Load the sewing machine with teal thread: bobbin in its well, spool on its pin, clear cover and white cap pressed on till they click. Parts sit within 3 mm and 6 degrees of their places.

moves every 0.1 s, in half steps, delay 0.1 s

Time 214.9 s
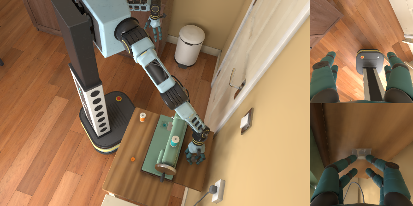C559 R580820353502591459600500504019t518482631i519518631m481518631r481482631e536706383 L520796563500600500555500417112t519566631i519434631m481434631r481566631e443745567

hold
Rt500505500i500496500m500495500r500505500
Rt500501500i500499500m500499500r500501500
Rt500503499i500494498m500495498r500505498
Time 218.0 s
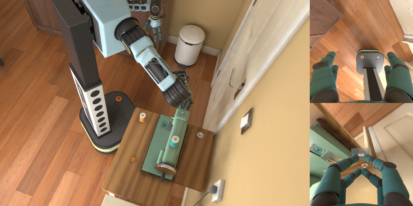C559 R561799421527591470576499565009t518488630i519513631m481507629r481493629e537699381 L520796563500600500555500417112t519566631i519434631m481434631r481566631e444745567

R392498469499456502500
R409504450500456500500
R434512432500456500500
R454516423499456502500t500503500i500495498m500501500r500500499
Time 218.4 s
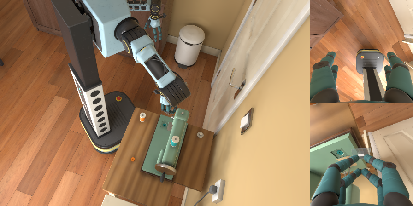C559 R545800414534591478556499583009t518488630i519513631m481507629r481493629e535691379 L520796563500600500555500417112t519566631i519434631m481434631r481566631e444745567

R474518425499458502500r500499500
R489518431499462502500
R499514445500470500500
R504510460500480500500
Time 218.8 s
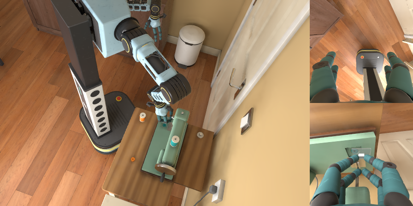C559 R543803403538591486536500593010t518487631i519513631m481508629r481492629e534685378 L520796563500600500555500417112t519566631i519434631m481434631r481566631e444745567

R501506477499488502500
hold
R499498497500498500500t500503499i500496499
Rm500501501r500499501
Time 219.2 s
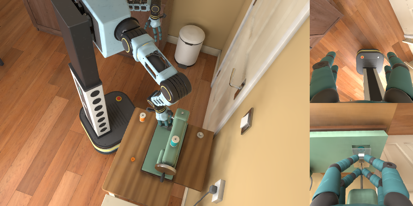C559 R543804400538592488530500595010t518487631i519513631m481508629r481492629e534684378 L520796563500600500555500417112t519566631i519434631m481434631r481566631e444745567

Rt500502499i500497499
hold
Rm500501500r500499500
Ri500497499m500501500r500499500
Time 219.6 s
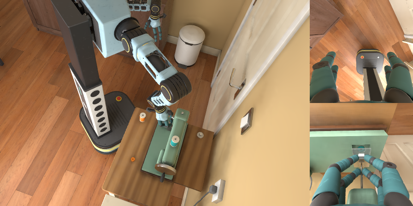C559 R543804400538592488530500595010t518487631i519514631m481509630r481491630e534684378 L520796563500600500555500417112t519566631i519434631m481434631r481566631e444745567

hold
Ri500496499m500499500r500501500
R497500501t500503499i500495498m500498499r500502499
Ri500494498
R497504501t500504499m500498499r500502499
R497510501501502503500
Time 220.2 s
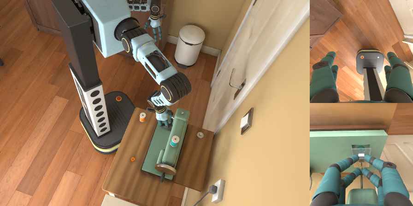C559 R543804400538592488530500595010t518487631i519513631m481508630r481492629e534684378 L520796563500600500555500417112t519566631i519434631m481434631r481566631e444745567

R497514501
R497516501501502503500
R497516501501500503500t500503499i500495499m500500501r500500501
R500516500t500502499i500496499m500501501r500499501
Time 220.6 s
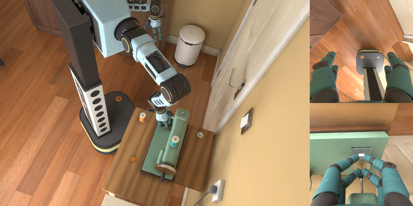C559 R543807400537592488531500595010t518488631i519513631m481508629r481493629e534687378 L520796563500600500555500417112t519566631i519434631m481434631r481566631e444745567

R500516500i500497499m500502501r500498501
R500518500
R501522498
Rt501504499i500495499m500498499r500502499
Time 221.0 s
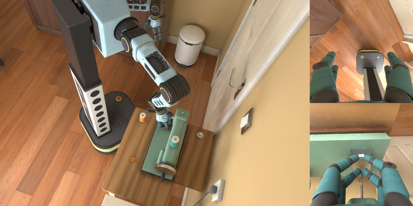C559 R543808400536592488531500595010t518487631i519513631m481509630r481491630e534688378 L520796563500600500555500417112t519566631i519434631m481434631r481566631e444745567

R500514500i500494499
R498508499t501505499m500496499r500504499
R498500499t501506499i500493498m500497499r500503499
R497494501i500492498m500497499r500503499
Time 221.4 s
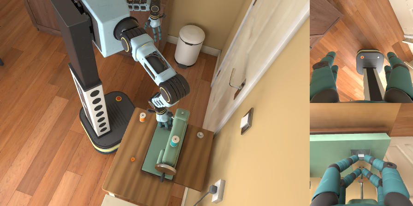C559 R543808400536593488531500595010t518487631i519513631m481507630r481493630e534687378 L520797563500600500555500417112t519566631i519434631m481434631r481566631e444745567

R497490501
Rt500505498i500493498m500498499r500502499
Rt500504499i500495499m500500499r500500499
Rt500503499i500497499m500501500r500499500
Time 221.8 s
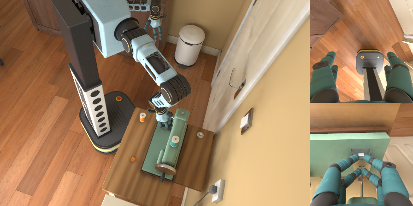C559 R543807400536593488531500595007t519489631i519511631m481507630r481493630e534686378 L520796563500600500555500417112t519566631i519434631m481434631r481566631e444745567

Rt500501500r500498501
Ri500499500m500501501r500498501
Rr500499501
Ri500499500m500501501
Ri500500499r500499500
R497500501m500501500
Ri500501500
R497498501t500501500i500500501
R497496501t500499500i500501500
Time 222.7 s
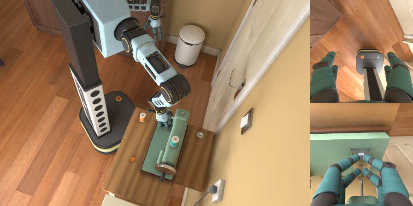C559 R543807400536592488531500595006t519489631i519511630m481510630r481491630e534686378 L520796563500600500555500417112t519566631i519434631m481434631r481566631e444745567

R494488501t500496500i500503500m500503500r500497500
R492480502t500494500i500505500m500505500r500495500
R483468508499504497500t500491500i500509500m500510500r500490500
R474464515499510497500r500491501
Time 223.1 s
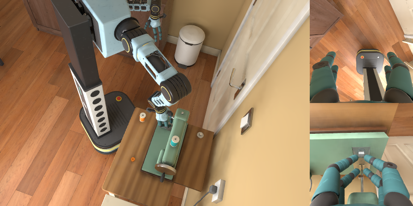C559 R542804400536592488532500595016t519483631i519516631m481514630r481486630e534684378 L520796563500600500555500417112t519566631i519434631m481434631r481566631e444745567

R480470528498522496500
R490484541499534494500
R507498556497540493500r500498500
R521504565496544495500m500501501
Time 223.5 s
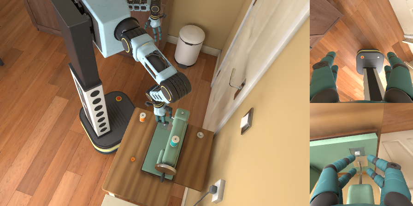C559 R540801406536591481547500588025t519479631i519521631m481520630r481480631e534686378 L520796563500600500555500417112t519566631i519434631m481434631r481566631e444745567

R538506571496546495500
R551504570498546496500
R566502560498546496500
R578498549498546496500
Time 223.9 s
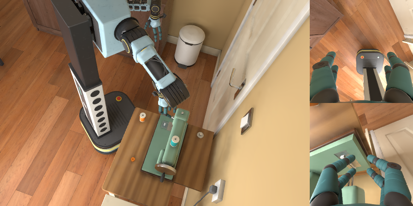C559 R548802417532590470569500572026t519479631i519521631m481521631r481479631e535698380 L520796563500600500555500417112t519566631i519434631m481434631r481566631e444745567

R593498528497546498500e521542527
R606500508497546498500e522532528
R616500485497546498500
R618500466498546496500
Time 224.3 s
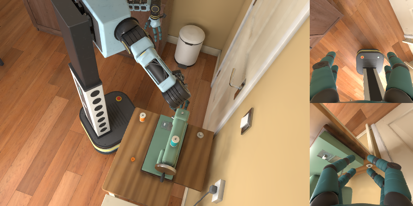C559 R566802420523589460586501550026t519479631i519521631m481521631r481479631e539705385 L520796563500600500555500417112t519566631i519434631m481434631r481566631e444745567

R615504445498546496500
R606508425498546496500
R589516407497546498500
R569526394497544498500
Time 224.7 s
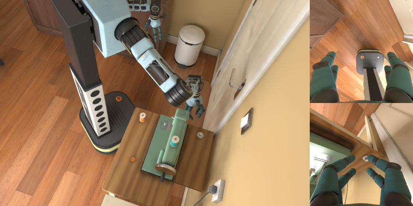C559 R585804408511588453597501524026t519479631i519521631m481521631r481479631e541708388 L520796563500600500555500417112t519566631i519434631m481434631r481566631e443745567

R550532399497542498500
R535536411497536498500
R524532432497528498500
R515526453497520498500
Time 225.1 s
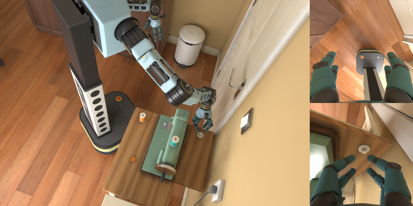C559 R592810393500587451600501501026t519479631i519521631m481521631r481479631e542712391 L520796563500600500555500417112t519566631i519434631m481434631r481566631e443745567

R509514475
hold
hold
hold
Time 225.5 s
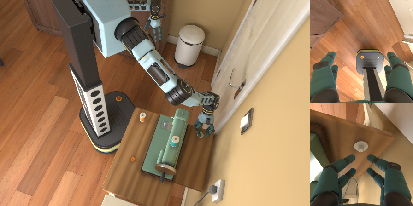C559 R594812390498587450600500497026t519479631i519521631m481521631r481479631e542714393 L520796563500600500555500417112t519566631i519434631m481434631r481566631e443745567

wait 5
R496498500
hold
hold
hold
R497508498
R495520497
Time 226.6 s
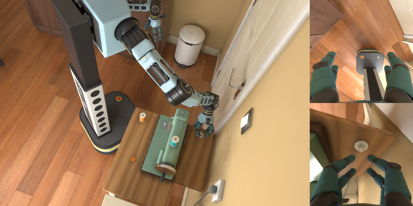C559 R594812390498586450600500497026t519479631i519521631m481521631r481479631e542715393 L520796563500600500555500417112t519566631i519434631m481434631r481566631e443745567

R495528497
R497528498
R497524501
R499520502501500498500
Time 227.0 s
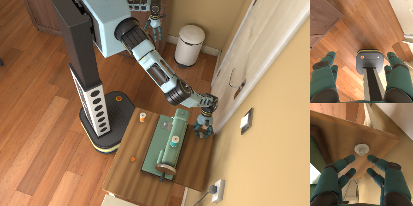C559 R593817389498586450600500497026t519479631i519521631m481521631r481479631e542718395 L520796563500600500555500417112t519566631i519434631m481434631r481566631e443745567

R497512501
hold
hold
hold
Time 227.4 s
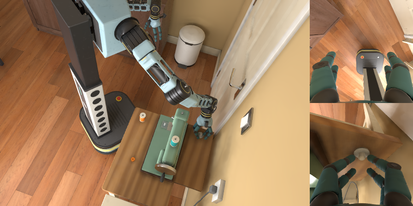C559 R593819389499587450600500497026t519479631i519521631m481521631r481479631e542719396 L520796563500600500555500417112t519566631i519434631m481434631r481566631e443745567

R500498500t500505500i500496500m500494499r500505500
hold
Rt500505500m500494500
R499498502t500505500i500496500m500495500r500505500
hold
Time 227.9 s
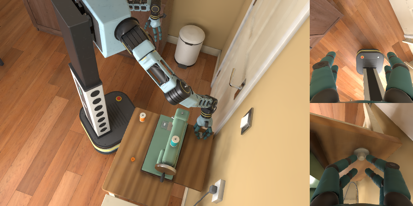C559 R594819389499587450600500497017t519484631i519517631m481515631r481483631e542719396 L520796563500600500555500417112t519566631i519434631m481434631r481566631e443745567

Ri500496500m500498500
Ri500499499m500498499
R497494501t500504498i500494498m500494498r500506498
R497480501t500508497i500489496m500489496r500510496
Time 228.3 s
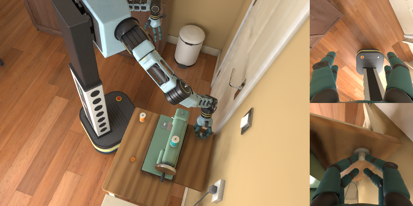C559 R594819389499587450600500497013t519486631i519516631m481512631r481487631e542719396 L520796563500600500555500417112t519566631i519434631m481434631r481566631e443745567

R495462497500502500500t500508496i500488495m500489495r500511495
R487438487500512500500t500508497i500487495m500492496
R477420473500526500500i500488496m500494498
R467404463500538500500m500494498
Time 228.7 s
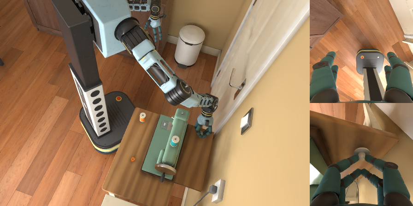C559 R593812388497587450600499493011t519488630i519515630m481505628r481493628e541713391 L520796563500600500555500417112t519566631i519434631m481434631r481566631e443745567

R459396456500544500500
R459390453501548503500
R458390454501550503500
R457392456501550503500t500507498i500489496m500496498r500505498
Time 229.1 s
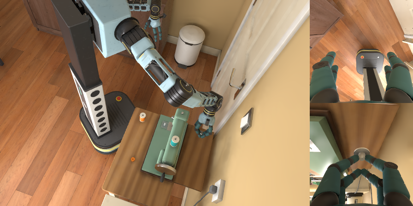C559 R586795381485587453595499469011t519488630i519515631m481505629r481493628e539697383 L520796563500600500555500417112t519566631i519434631m481434631r481566631e443745567

R453394458499550502500t500506498r500504498
R449396461499550502500r500504499
R444398465501550503500i500491497m500497499r500503499e468414482
R440400467501552503500t500505498m500498499r500502499
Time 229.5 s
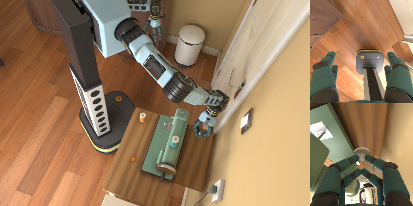C559 R579778374473587459582499443011t519488631i519515631m481505629r481493629e535681379 L520796563500600500555500417112t519566631i519434631m481434631r481566631e443745567

R435402471502552501500i500492497m500499499r500502499
R432404473501552503500t500504499r500501500
R430404477501550503500i500493498m500499500
R428406479501550503500i500492497r500502499
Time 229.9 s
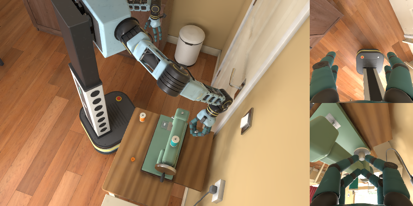C559 R568761369462587469562499422011t519487631i519515631m481506629r481492629e527666377 L520796563500600500555500417112t519566631i519434631m481434631r481566631e443745567

R427410477502550501500r500502499
R426416475502552501500i500494498m500499500r500501500
R424424471501550503500t500503499i500495498m500501500r500499500
R423438468501550503500i500496499
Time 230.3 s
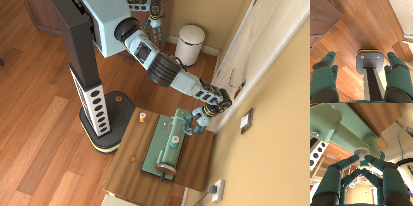C559 R556746365454587481537500407012t519487631i519515631m481506629r481492629e516654377 L520796563500600500555500417112t519566631i519434631m481434631r481566631e444745567

R424454466501550503500t500502499m500502500r500498500
R430476465501546503500
R439496466500542500500t500503499i500494498m500499500r500501500
R453508473500532500500t500506498i500491497m500496499r500504499
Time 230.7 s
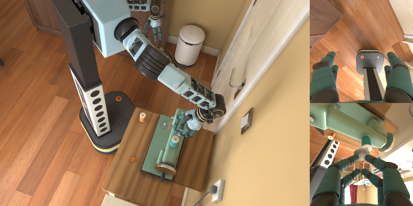C559 R544740359450587495510500401012t519487631i519515631m481508629r481490629e508650378 L520796563500600500555500417112t519566631i519434631m481434631r481566631e444745567

R467512481500524500500t500507498i500489496m500494498r500506498
R480508490i500490496
Rt500505498i500492497m500498499r500502499
Rt500504499i500494498m500500499r500501500
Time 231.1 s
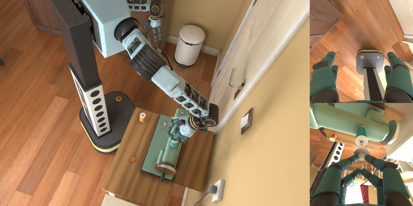C559 R539741356450587502497501400011t519488631i519515631m481506629r481493629e507650377 L520796563500600500555500417112t519566631i519434631m481434631r481566631e444745567

Rt500503499i500495499m500501501r500499501
Rt500502499i500496499m500502501r500498501
Ri500497499m500502501r500497501
Rt500501500m500502501
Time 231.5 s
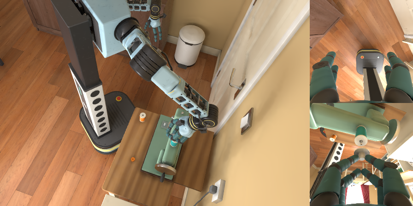C559 R539741356450587502497500400012t519487631i519516631m481508630r481491630e507650377 L520796563500600500555500417112t519566631i519434631m481434631r481566631e444745567

Ri500497499
Rt500502499i500496498
Ri500496499
Ri500497499
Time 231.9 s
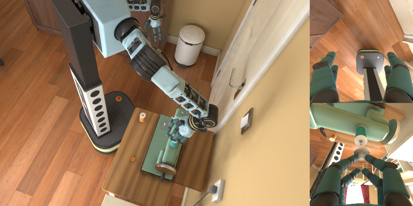C559 R539741356450587502497500400013t519487631i519515631m481509630r481490630e507650377 L520796563500600500555500417112t519566631i519434631m481434631r481566631e444745567

Rt500503499i500496499m500499499r500501500
R502504501t500505498i500493497m500496498r500504498
R511510502i500492497
R516516501m500496498r500504498
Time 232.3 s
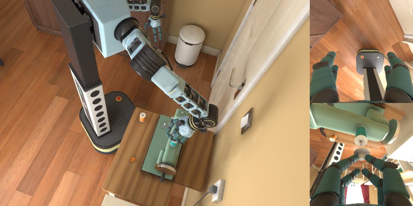C559 R539742356450587502497500400012t519487631i519515631m481507629r481491629e508651377 L520796563500600500555500417112t519566631i519434631m481434631r481566631e444745567

R516518501t500506499i500491497m500496499r500504499
R509520501t500506498i500490496m500496498
R503520502m500496498r500504498
R497520501t500505498i500492497m500498499r500502499
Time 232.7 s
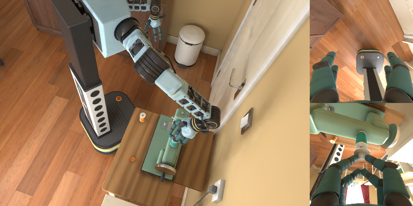C559 R542745356450587502497501400011t519488631i519515630m481506629r481493629e510653376 L520796563500600500555500417112t519566631i519434631m481434631r481566631e444745567

R494520501t500504499i500494498m500501500r500501500
R494522501t500503499r500499500
R494522501i500495498
R494518501i500495499r500499500
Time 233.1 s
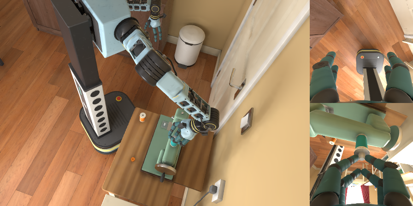C559 R542749356450587502497500400011t518487631i519515630m481507629r481492629e511655376 L520796563500600500555500417112t519566631i519434631m481434631r481566631e444745567

Rt500504499i500494498m500499500r500501500
R496510500t500505498i500489497m500495498r500505498
R497504498t500508497i500487496m500493497r500507497
R498496499m500493497r500507497
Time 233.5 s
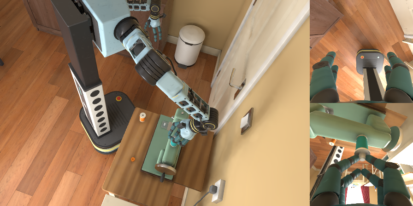C559 R542749357451587502497500400011t518488630i519516630m481506629r481493629e511655376 L520797563500600500555500417112t519566631i519434631m481434631r481566631e444745567

R500490500
R500488500
Rt500507497i500489496m500495498r500505498
Rt500507498i500490497m500497499r500504499
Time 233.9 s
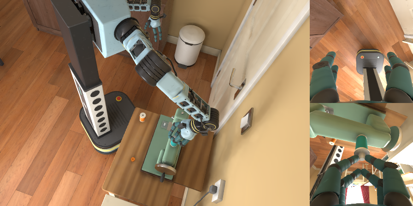C559 R542749356450587502497501400011t518488631i519515631m481505629r481493629e511655376 L520796563500600500555500417112t519566631i519434631m481434631r481566631e444745567

R497492501t500506498i500492497m500498499r500502499
Ri500493497m500498499
Rt500504498i500494498m500500499r500500499
Rt500503499i500496499m500501501r500499501
